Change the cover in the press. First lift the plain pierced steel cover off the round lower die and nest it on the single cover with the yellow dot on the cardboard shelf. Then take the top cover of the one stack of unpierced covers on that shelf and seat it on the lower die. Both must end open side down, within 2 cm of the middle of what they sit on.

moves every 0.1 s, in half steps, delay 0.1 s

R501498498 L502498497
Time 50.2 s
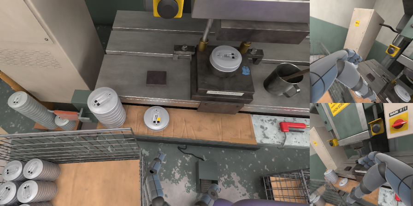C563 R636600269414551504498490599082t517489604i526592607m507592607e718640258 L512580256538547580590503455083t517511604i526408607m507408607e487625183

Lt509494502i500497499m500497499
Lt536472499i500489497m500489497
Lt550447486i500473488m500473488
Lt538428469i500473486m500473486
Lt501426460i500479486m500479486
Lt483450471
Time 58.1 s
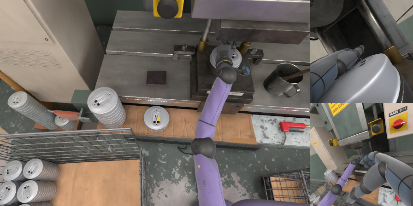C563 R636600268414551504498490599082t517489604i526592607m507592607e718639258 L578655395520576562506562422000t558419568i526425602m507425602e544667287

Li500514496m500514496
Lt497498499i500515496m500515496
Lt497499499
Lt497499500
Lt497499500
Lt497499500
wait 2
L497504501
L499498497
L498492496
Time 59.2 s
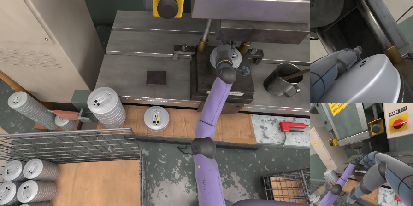C563 R636600269414551504498490599082t517489604i526592607m507592607e718640258 L578655395520576562506562422000t551415567i526426602m507426602e544668287

L499488497
L499482497
L499478497
L498474496
L499468495
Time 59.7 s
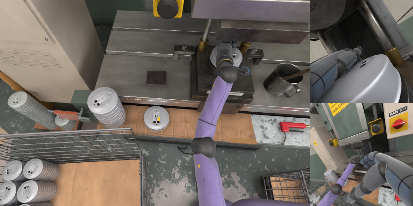C563 R636600269414551504498490599082t517489604i526592607m507592607e718639258 L578653395520576562506563422000t551415567i526426602m507426602e545665287

L498464487e502474501
L499468486
L497480489
L500492493
hold
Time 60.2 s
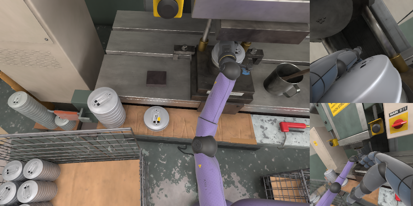C563 R636600268414551504498490599082t517489604i526592607m507592607e718639258 L578646394520576562506563422000t551415567i526426602m507427602e544662287

hold
hold
hold
L500496493
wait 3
L500512500
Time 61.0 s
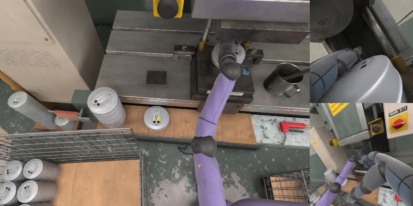C563 R636600268414551504498490599082t517489604i526592607m507592607e718639258 L578646393520576562506563422000t551415567i526427602m507427602e543662287

L501526503
L501532505
L501526503
L501520498
L499516497
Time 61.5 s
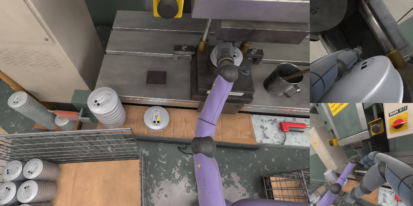C563 R636600269414551504498490599082t517489604i526592607m507592607e718639258 L578653395520576562506563422000t551415567i526427602m507428602e543666287

hold
hold
hold
L499502497
Lt502501500i500508497m500508497
Lt505502501i500500499m500500499
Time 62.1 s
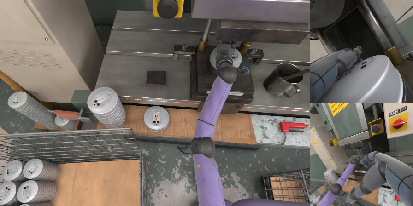C563 R636600268414551504498490599082t517489604i526592607m507592607e718639258 L578654395520576562506562422000t551416567i526427602m507427602e543667287

L499504497500500500500t507503501i500495500m500495500
L501508498t506503501i500495500m500495500
L500510500497500501500i500496500m500496500
L500510500i500497500m500498500
hold
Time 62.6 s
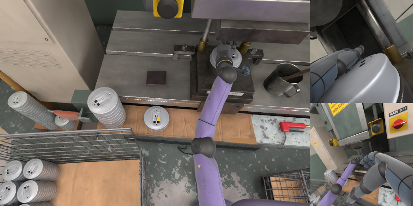C563 R636600268414551504498490599082t517489604i526592607m507592607e718639258 L579656395520577560505560420000t558419568i526421601m507421601e544666287

Li500500501m500501500
Li500501500
Lm500501500
Li500516497m500502500
Li500505500m500505500
Lt499499500i500508499m500508499
L499506502500500500500t498499500i500510498m500510498
Lt496498499i500513497m500513497
Li500515496m500515496
Lt496498499i500515496m500515496
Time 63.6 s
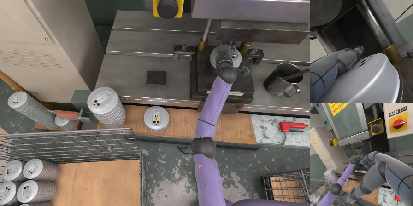C563 R636600268414551504498490599082t517489604i526592607m507592607e718639258 L579656395520577560505561421000t555417567i526425601m507425601e544666287

Lt497498499
Lt497499499
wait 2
L499502497t499500500
L500498493
L500494493
L499490495
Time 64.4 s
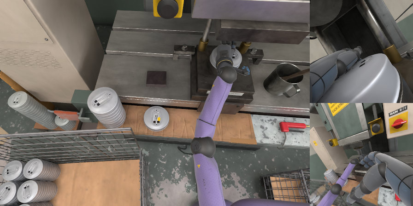C563 R636600269414551504498490599082t517489604i526592607m507592607e718639258 L579655395520577560505560420000t551416566i526425601m507425601e544667287

L500484496
L500478496
L499474495
L497470494
L499466490
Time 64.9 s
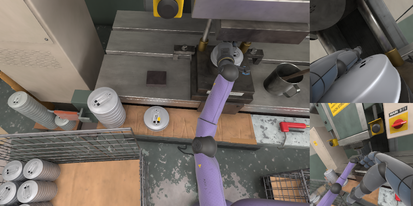C563 R636600268414551504498490599082t517489604i526592607m507592607e718639258 L579651395520577560505560420000t550416566i526426601m507426601e545663287

L499468486
L498480487
hold
hold
hold
L492496470500496500500i500512497m500512497
